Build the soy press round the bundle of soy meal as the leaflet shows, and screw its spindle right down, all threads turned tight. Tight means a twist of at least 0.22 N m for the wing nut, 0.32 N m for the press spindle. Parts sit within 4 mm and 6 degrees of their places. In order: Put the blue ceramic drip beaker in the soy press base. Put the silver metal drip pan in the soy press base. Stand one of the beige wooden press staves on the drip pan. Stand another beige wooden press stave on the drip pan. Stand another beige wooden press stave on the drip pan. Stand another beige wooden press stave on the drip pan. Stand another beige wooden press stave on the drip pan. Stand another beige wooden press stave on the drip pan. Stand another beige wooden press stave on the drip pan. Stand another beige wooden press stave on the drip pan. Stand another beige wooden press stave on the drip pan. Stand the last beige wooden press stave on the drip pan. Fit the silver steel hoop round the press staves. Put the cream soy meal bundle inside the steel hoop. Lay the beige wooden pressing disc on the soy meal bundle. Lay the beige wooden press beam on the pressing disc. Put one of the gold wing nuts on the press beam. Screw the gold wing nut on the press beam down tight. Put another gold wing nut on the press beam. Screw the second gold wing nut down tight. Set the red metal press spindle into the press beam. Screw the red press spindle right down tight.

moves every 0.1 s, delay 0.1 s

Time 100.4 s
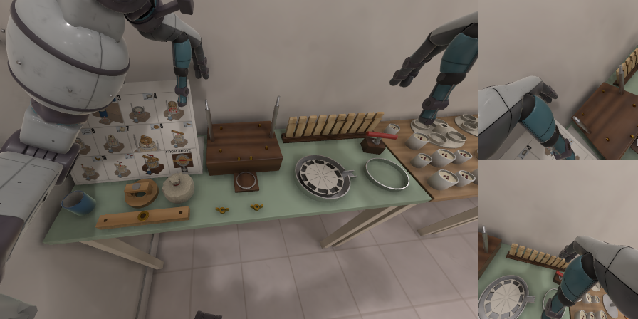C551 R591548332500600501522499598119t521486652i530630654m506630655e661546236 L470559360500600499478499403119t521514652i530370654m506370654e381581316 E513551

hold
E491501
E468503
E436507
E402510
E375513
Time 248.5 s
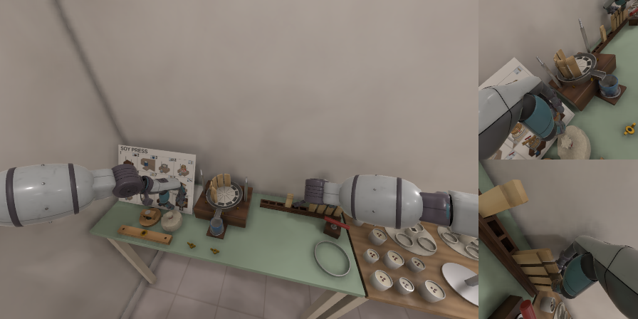C539 R606661375565575489520496598009t521542653i534571655m509572655e643571285 L430655367500600499443499418019t522461653i534422655m509422654e337557274 E506538

Rt500504500i500494499m500494500
Rt500499500i499499500m500494500
Rt501508497i498496498m499497498
Rt502517494i498492497m499495496
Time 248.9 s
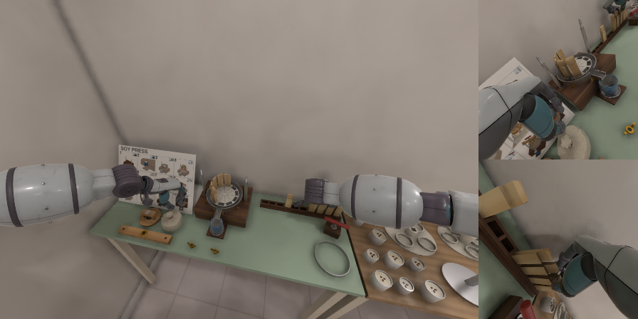C539 R606661375565575489520496598005t521542654i534568655m509567655e644570285 L430655367500600499443499418019t522461653i534422655m509422654e337557274 E506538

R500499500t502524492i498489496m499493495
R500490500t502522493
R500479500t502521493
R500466500t502520493i497488495m499491496
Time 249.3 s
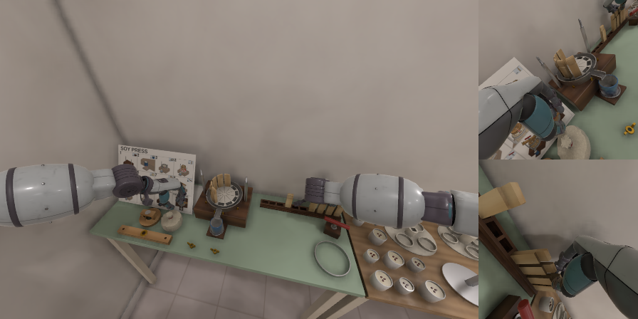C539 R606658375565575489520496598002t522545653i534567655m509568654e644570285 L430655367500600499443499418019t522461653i534422655m509422654e337557274 E506538

R500457500e508479496
R500452500e508476496
R498451501499498500500e507477496
R489449502499493500500e507477495
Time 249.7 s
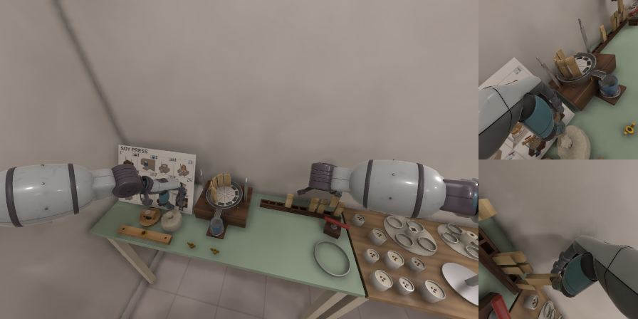C539 R606640375565575490519496598002t521545653i534567655m509568655e647562283 L430655367500600499443499418019t522461653i534422655m509422654e337557274 E506538

R477448503500486500500e507477494
R462455504500476500500e506480494
R452467504499469500500e505484494 L499500500
R447479505499465500500e504489495
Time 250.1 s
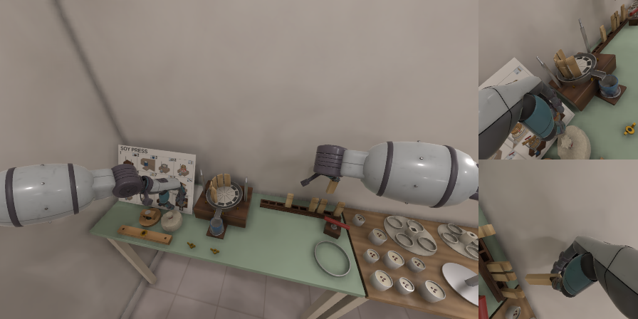C539 R594620377566575507493497600002t521545653i534567655m509568655e650553280 L430655367500600499443499418019t522461653i534422655m509422654e337556274 E506538

R447486506500464500500e503491495
R447493506500464501500e503494496
R448494507500464501500e502494497
R448497506500464501500e501493499
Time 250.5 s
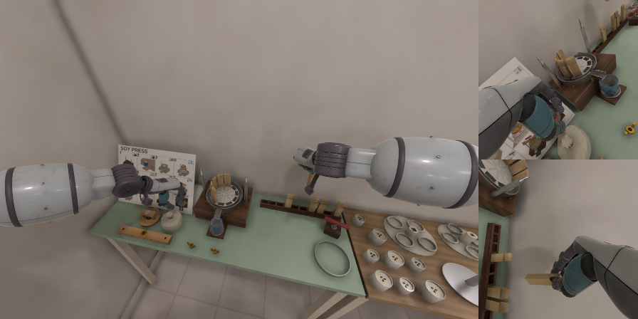C539 R571614381555574539444497583002t521545653i534567655m509568655e651548278 L430655367500600499443499418019t522461653i534422655m509422654e337556274 E506538

R448495507500464502500e498490502
R449496508499464502500e495486507
R450496509499464502500e491480513
R453497508500466501500e486472518 L500501500
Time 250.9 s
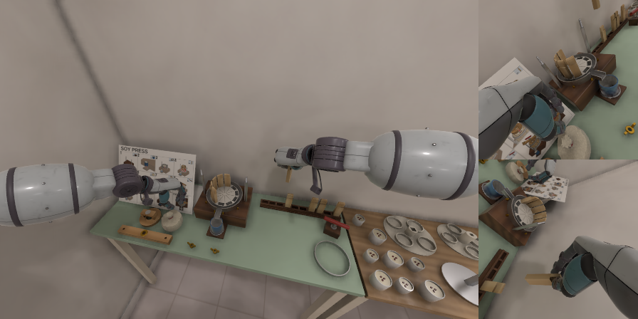C539 R548612385528575560410498544002t521545653i534567655m509568655e650544281 L430655367500600499443499418019t522461653i534422655m509422654e337557274 E506538

R456497508500469501500
R465496507499475502500
R478498505499484502500
R488499504499490501500
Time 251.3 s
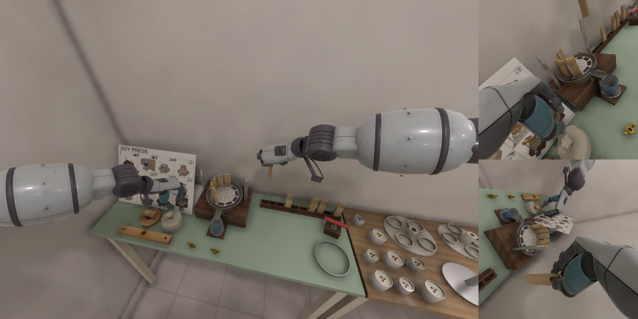C539 R530611388502575567400497506002t521545653i534567655m509568655e642530289 L430655367500600499443499418019t522461653i534422655m509422654e337557274 E506538

R489501501499492500500
R490499502500493500500e472457514
R491500505500494500500e479474511
R492499506500495500500e497506505
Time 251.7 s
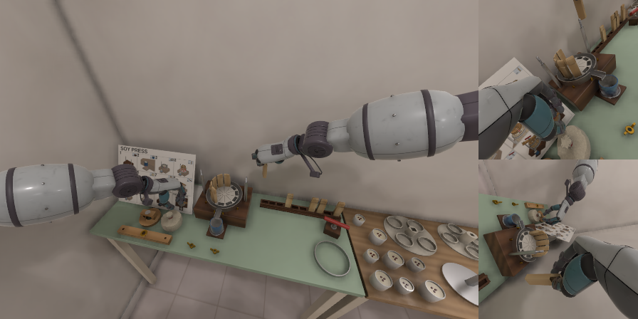C539 R525610388494574566400497494002t521545653i534567655m509568655e633514295 L430655367500600499443499418019t522461653i534422655m509422654e337556274 E506538

R490500502499493500500e510530501
R491499500499492500500e512537500
R491499501500492500500e509537501
R484499503500488500500e504543505
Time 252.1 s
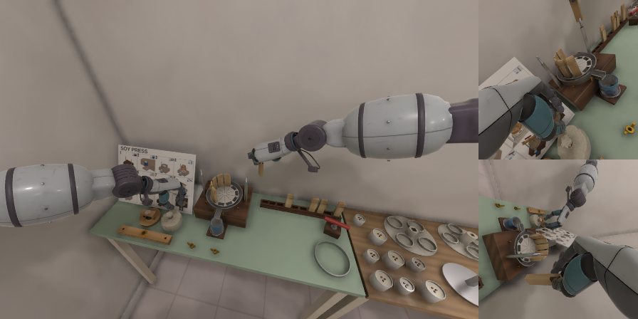C539 R521610389489575565401497486002t521545653i534567655m509568655e634522296 L430655367500600499443499418019t522461653i534422655m509422654e337557274 E506538

R473500506500482500500e496549512
R467501508500477501500e486550519
R461505510500473501500e473549526
R455510512501469500500e458552533
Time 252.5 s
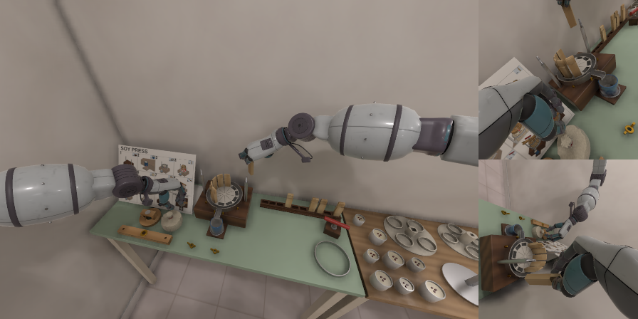C539 R511610391473575560407497462002t521545653i534567655m509568655e632540301 L430655367500600499443499418019t522461653i534422655m509422654e337557274 E506538

R460521510501473500500e457547530
R475536506500484500500e469537518
R489542503e483528508
R496541502501499500500e490523502
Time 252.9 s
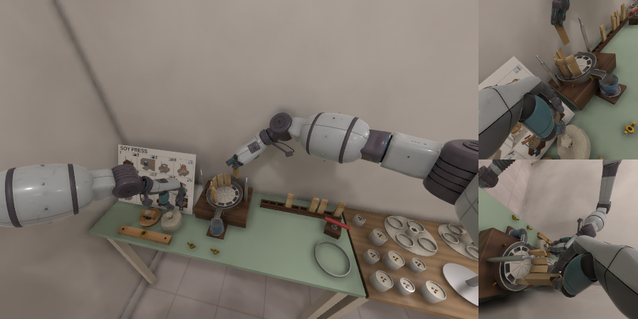C539 R495621394453575546427497431002t521545653i534567655m509568655e617560312 L430655367500600499443499418019t522461653i534422655m509422654e338557273 E506538

R499538501e492521500
R499530502e494517500
R499518502e497509500
R499510500
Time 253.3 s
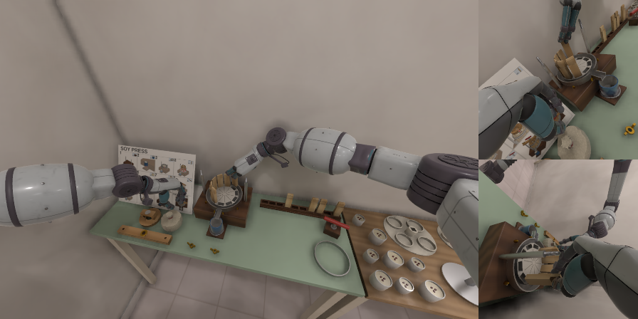C539 R494635396453575547428497431002t521545653i534567655m509568655e613569313 L430655367500600499443500418019t522461653i534422655m509422654e337556274 E506538

hold
hold
hold
hold
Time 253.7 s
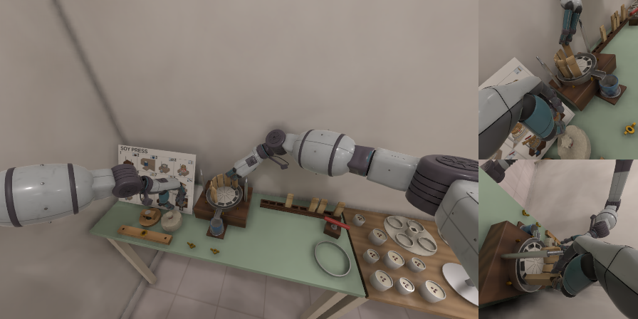C539 R494636396453575547427498431002t521545653i534567655m509568655e612569313 L430655367500600499443499418019t522461653i534422655m509422654e337557274 E506538

hold
R499501500499501501500
R498501500498502502500t503520493i498490496m499490495
R498501500498503502500
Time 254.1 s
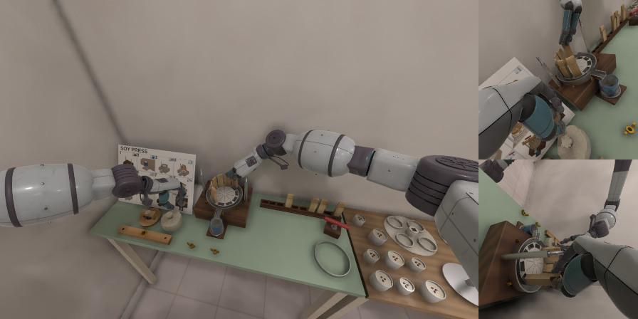C539 R493636395453575547427496432002t521545653i534567655m509568655e612570313 L430655367500600499443499418019t522461653i534422655m509422654e337556274 E506538

R498499501498502502500
R498500500
hold
hold
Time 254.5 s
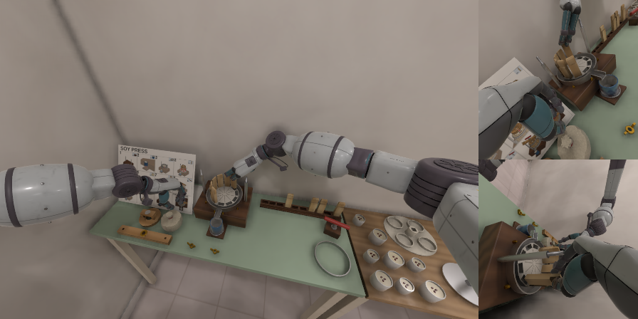C539 R492636395452575546425493434002t521545653i534567655m509568655e612571313 L430655367500600499443499418019t522461653i534422655m509422654e337556274 E506538

hold
hold
R500500500500501500500
R500502501
R499504501500500499500
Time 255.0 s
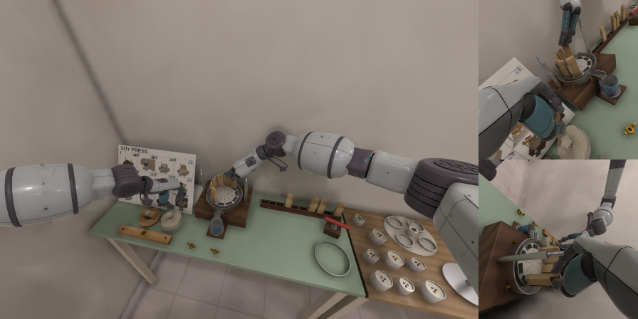C539 R492636395452575546425493434002t521545653i534567655m509568655e612571313 L430655367500600499443499418019t522461653i534422655m509422654e337557274 E506538

R499505500
R500505500
R501506500
R500505500
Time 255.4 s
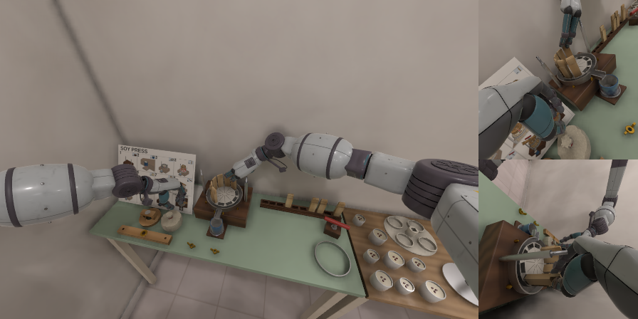C539 R492638396453575546425494434002t521545653i534567655m509568655e612572313 L430655367500600499443499418019t522461653i534422655m509422654e337557274 E506538

R500505500
R500505500
R500505500
R500504500e499499500
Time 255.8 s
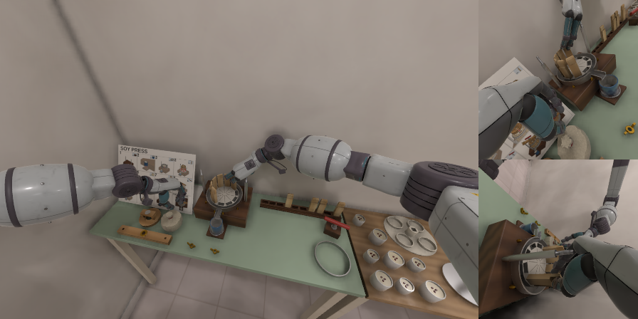C539 R492641396453575546425494434002t521545653i534567655m509568655e611574313 L430655367500600499443499418019t522461653i534422655m509422654e337557274 E506538

R500505500e499499500
R500505500
R500506500
R500503500
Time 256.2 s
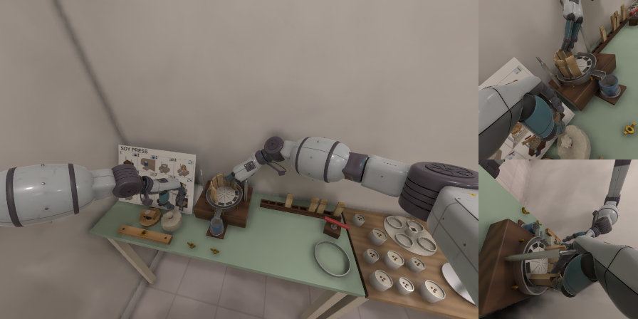C539 R492643396453575546425494434002t521545653i534567655m509568655e611574313 L430655367500600499443499418019t522461653i534422655m509422654e337557274 E506538

hold
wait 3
R500500500
hold
hold
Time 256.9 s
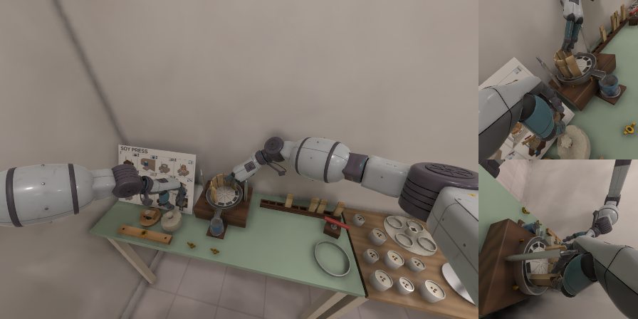C539 R492643396453575546425494434002t521545653i534567655m509568655e611575313 L430655367500600499443499418019t522461653i534422655m509422654e337557274 E506538

hold
Rt502512497i498494498m499494497
Rt500502500i500499500m500499500
Rt500499500i500501500m500501500
hold
R500501501t500500499i500501499m500501499
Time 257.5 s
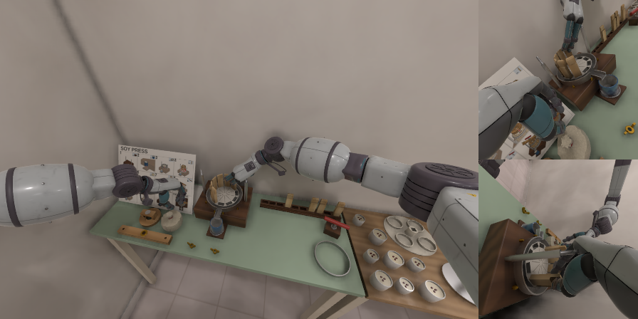C539 R492643396453575546425494434005t521543653i535568655m509570655e611575313 L430655367500600499443499418019t522461653i534422655m509422654e337557274 E506538

Rt500500499i500501500
Rt500496500i500504500m500504500
Rt501492500i500510500m500509500
Rt501494500i499508500m500507500
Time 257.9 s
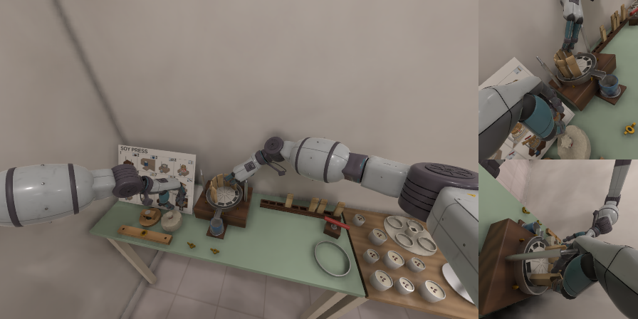C539 R492643396453575546425494434010t521541653i534571655m509573654e610575313 L430655367500600499443499418019t522461653i534422655m509422654e337557274 E506538

Rt501498500
R500497500t500501500
R500490500t500502500
R501479500500501500500t500499500i500503500m500502500
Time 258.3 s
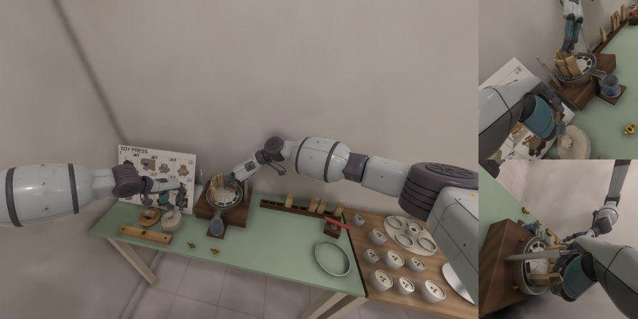C539 R492642396453575546425494434020t521537653i534578655m509578654e611575313 L430655367500600499443499418019t522461653i534422655m509422654e337557274 E506538

R503466498499502500500e510477500
R507455493498505499500i500502500e518465497
R515449484496512497500e529453489
R523453476495518496500e536445481
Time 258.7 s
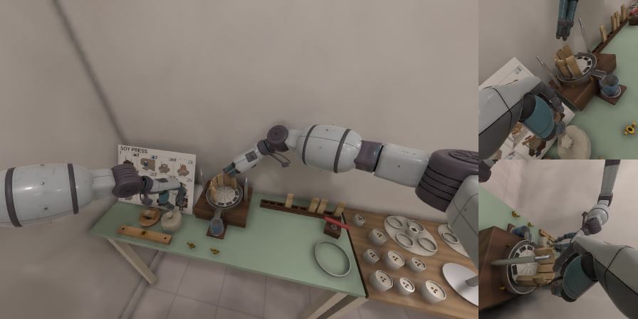C539 R495627394457577548421493439024t521536653i534580655m509580654e615565312 L430655367500600499443499418019t522461653i534422655m509422654e337556273 E506538

R528465471494521497500e536442477
R529478468492523497500e531444476
R528487470492522498500e526455476
R525490475493520499500e519457478
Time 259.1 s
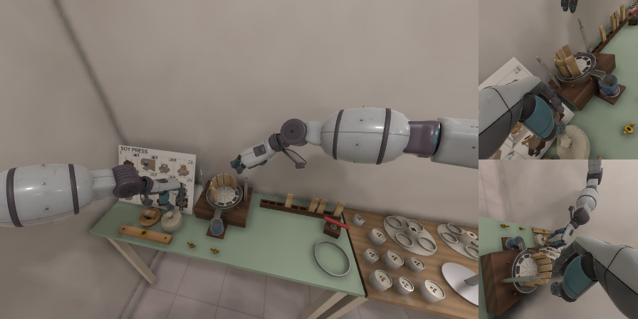C539 R505615384475582551407494464024t521536653i534580655m509580654e629541304 L430656367500600499443499418019t522461653i534422655m509422654e337557274 E506538

R524497476492518499500e513459481
R523497477493518499500e510463482
R523497478493518499500e511470481
R524498479493519500500e515490480
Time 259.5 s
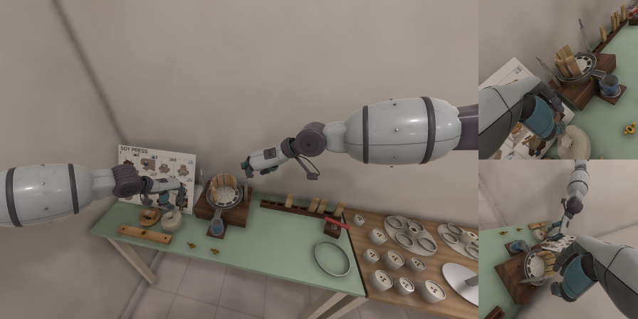C539 R518612371492588547400493495024t521536653i534580655m509580654e636524295 L430655367500600499443499418019t522461653i534422655m509422654e337557274 E506538

R525500480492519500500e523513477
R531501480491522500500e529524472
R539499481490528502500e529521467
R545499484490532503500e528516464
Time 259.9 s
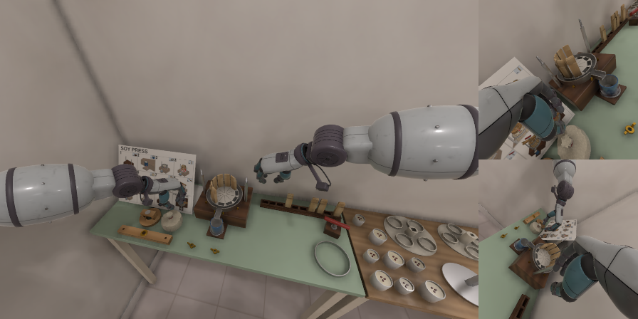C539 R531612362504593537404494527024t521536653i534580655m509580654e645526284 L430655367500600499443499418019t522461653i534422655m509422654e337556274 E506538

R547498489490533504500e524513465
R549499496490533506500e520511467
R551501504490534507500e518510469
R552500511492534508500e514509473
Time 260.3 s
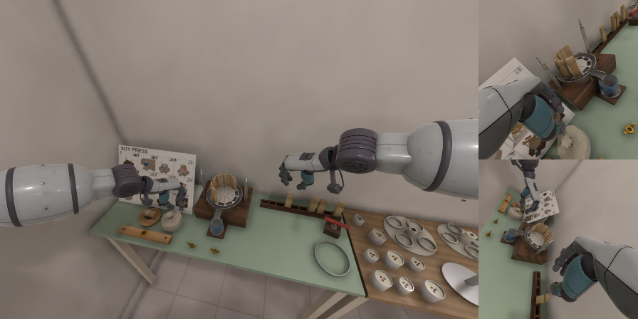C539 R552612358510598519428494570024t521536653i534580655m509580654e656532269 L430655367500600499443500418019t522461653i534422655m509422654e337557274 E506538

R553500517493533509500e512507476
R554504521494533509500e509508482
R554507525495533509500e507509486
R552516525497532510500e505512490
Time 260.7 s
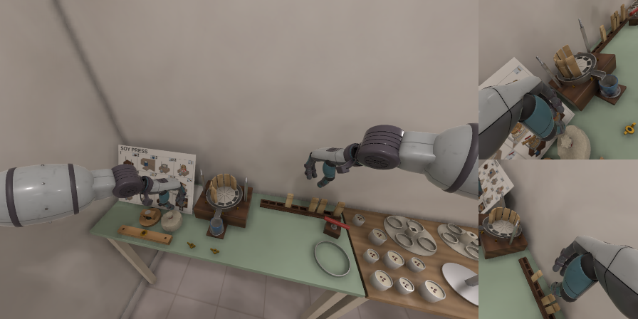C539 R574613365502600505471495596024t521536653i534580655m509580654e662536259 L430655367500600499443499418019t522461653i534422655m509422654e337556274 E506538

R551527524499530510500e503514493
R544543520499526508500e502519498
R534551516501520506500e499520504
R523559510501514504500e497522508
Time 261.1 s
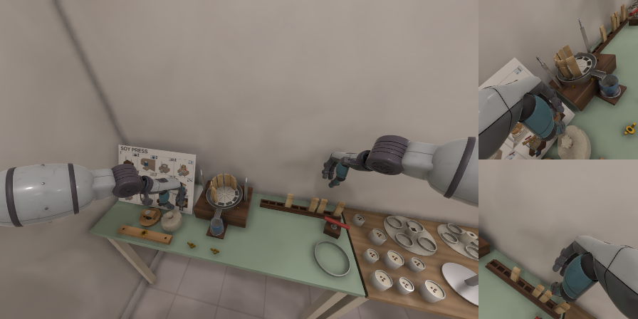C539 R593626374489599504512497599024t521536653i534580655m509580654e663542255 L430655367500600499443500418019t522461653i534422655m509422654e337557274 E506538

R513559506501509502500e496523510
R506550504501505501500e495520511
R502541501e496517508
R500524500e497510505
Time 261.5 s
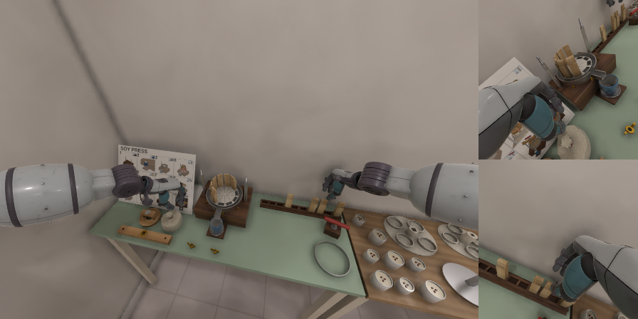C539 R599648376486599506524498597024t521536653i534580655m509580654e662550259 L430655367500600499443499418019t522461653i534422655m509422654e337556274 E506538

R499510500
hold
hold
hold
hold
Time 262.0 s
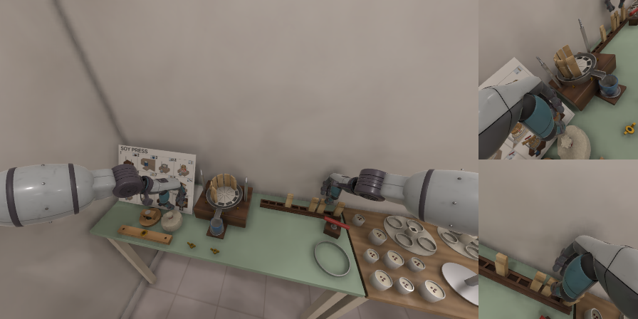C539 R599653377486599506524497597024t521536653i534580655m509580654e661553261 L430655367500600499443499418019t522461653i534422655m509422654e337557274 E506538

R500507501501500500500
R499514501t500501500i500498500m500498500
R499519500t500504500i500494500m500495500
R500517500500500499500
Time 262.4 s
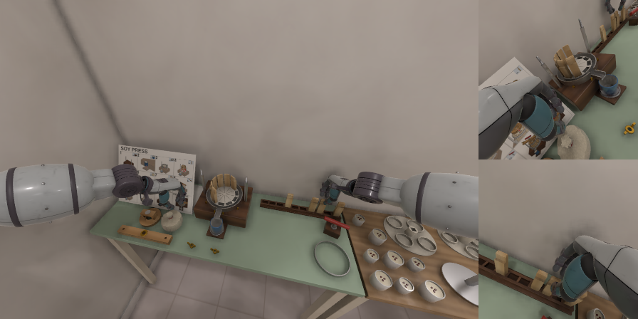C539 R598657377486599507524496597022t521536653i534579655m509579654e660555261 L430655367500600499443499418019t522461653i534422655m509422654e337557274 E506538

R500511500t500504500i500494500m500495500
Rt500503500i500494500m500495500
Rt500503500i500494500m500495500
Rt500503501i500494500m500495500
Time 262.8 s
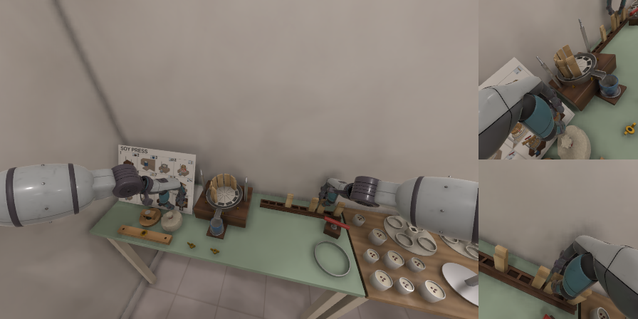C539 R598660377487599507524496597010t522541653i534571655m509573655e660557262 L430655367500600499443499418019t522461653i534422655m509422654e337557274 E506538

Rt500503501i500494500m500495500
Rt500502500m500495500
Rt500505498i499497498m500498499
Rt501514495i498494497m499496497
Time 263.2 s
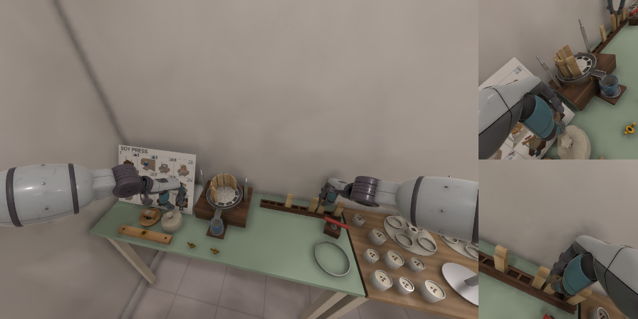C539 R598660377487599507524496597005t522542654i534566656m509568655e660557263 L430655367500600499443499418019t522461653i534422655m509422654e337557274 E506538

R500499500t502522493i498491496m499493496
R500491501t502522492i498490496m499491495
R500481501i498489496
R500468500e505484493
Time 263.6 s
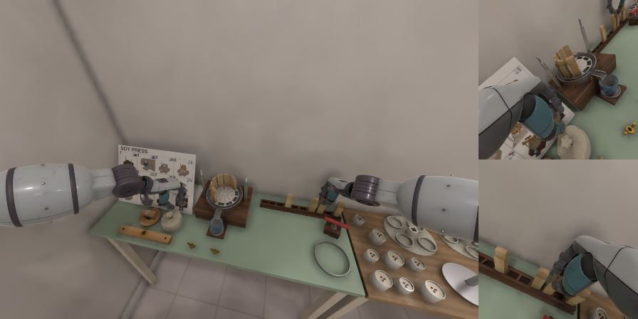C539 R598658377487599507524496597002t521544653i534567655m509568654e660557262 L430655367500600499443499418019t522461653i534422655m509422654e337557274 E506538

R500460499e506480490
R501455500e505481490
R498454500500498500500e505482489
R489456495500492500500e505483489
